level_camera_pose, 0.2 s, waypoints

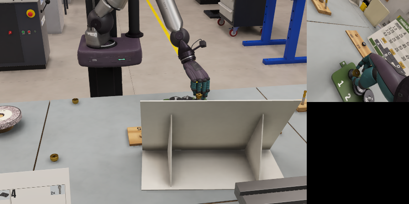R 182 641 1280, 0 100 0, 60 1 -80, 16, tips 15 25 124, 15 69 125, 6 44 73, -10 41 64, -21 40 58. Base. Camera 699, 0 47 88, 100 0 0
R545660570500600500560501420016t500500500i500500500m500500500r500500500l500500500 B500500500

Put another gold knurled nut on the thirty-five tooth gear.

R545657570501600499560498420018t500497500i499503500m501500502r500500501
